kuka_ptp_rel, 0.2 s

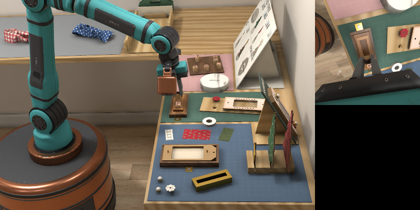R joints 16 5 104 3 64 70, 700 -171 871, 14 1 -99, 99 6 14, 19. Camera 983 -1813 1862, -18 83 -53, 98 17 -8

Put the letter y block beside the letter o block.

PTP_REL {A1 0.01, A2 0.24, A3 0.52, A4 0.02, A5 -0.75, A6 -0.06}
GRIP(0.0)
